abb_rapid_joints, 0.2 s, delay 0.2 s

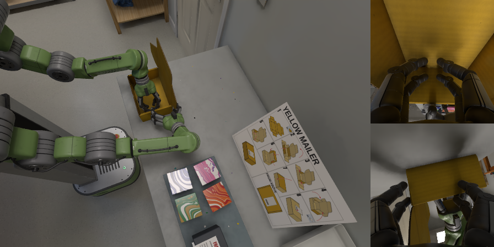R joints 12 6 52 26 107 -133 -133, 514 -82 65, -14 87 -48, -98 -4 22, 96, tips 18 -55 147, 18 57 146, -18 52 147, -18 -52 147. L joints -18 -18 64 57 61 -116 -120, 463 -26 31, 0 -40 -92, 100 0 0, 16, tips 18 16 146, 18 -16 146, -18 -15 146, -18 17 147. Torso joints 695. Base. Camera 447 -482 885, 16 34 -93, 93 -36 3
T_ROB_R: MoveAbsJ [12.3,5.6,52.2,25.9,107.5,-133.3,-132.7], vmax, fine, tool0;
T_ROB_R: g_MoveTo 96.2;
T_ROB_R: Set_thumb [18.3,-55.3,146.5];
T_ROB_R: Set_index [18.4,56.8,146.2];
T_ROB_R: Set_middle [-18.4,51.8,147.4];
T_ROB_R: Set_ring [-18.4,-52.3,147.2];
T_ROB_L: MoveAbsJ [-18.0,-17.6,63.7,56.6,61.2,-116.4,-119.7], vmax, fine, tool0;
T_ROB_L: g_MoveTo 15.8;
T_ROB_L: Set_thumb [18.1,15.6,146.4];
T_ROB_L: Set_index [18.4,-16.2,146.3];
T_ROB_L: Set_middle [-18.4,-15.1,146.3];
T_ROB_L: Set_ring [-18.4,16.6,147.0];
Set_torso [694.9];
Set_base [0.0,0.0,0.0];

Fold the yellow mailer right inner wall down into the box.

T_ROB_R: MoveAbsJ [12.1,4.9,52.5,26.6,107.1,-132.3,-132.7], vmax, fine, tool0;
T_ROB_R: g_MoveTo 82.9;
T_ROB_R: Set_thumb [18.3,-54.9,146.9];
T_ROB_R: Set_index [18.4,52.9,147.4];
T_ROB_R: Set_middle [-18.4,54.4,146.8];
T_ROB_R: Set_ring [-18.4,-54.3,146.3];
T_ROB_L: MoveAbsJ [-20.4,-16.3,63.6,56.0,60.7,-115.2,-118.2], vmax, fine, tool0;
T_ROB_L: g_MoveTo 15.7;
T_ROB_L: Set_thumb [18.6,15.4,145.9];
T_ROB_L: Set_index [18.4,-15.5,146.1];
T_ROB_L: Set_middle [-18.4,-17.1,147.4];
T_ROB_L: Set_ring [-18.4,16.1,147.2];
Set_base [-0.1,-0.1,0.0];
